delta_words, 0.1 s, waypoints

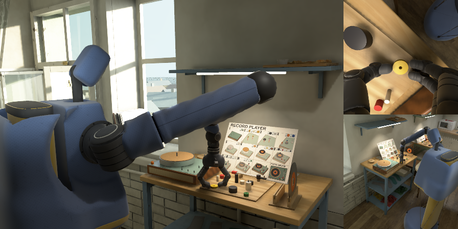R 195 610 1510, 0 100 0, -100 0 3, 36, tips 0 -30 159, 15 28 160, -15 29 160. Base. Camera 623, 0 15 99, 100 3 0

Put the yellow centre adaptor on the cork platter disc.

R up 1 tipaway 0 close 2t500502500i500497500m500497500 B500500499
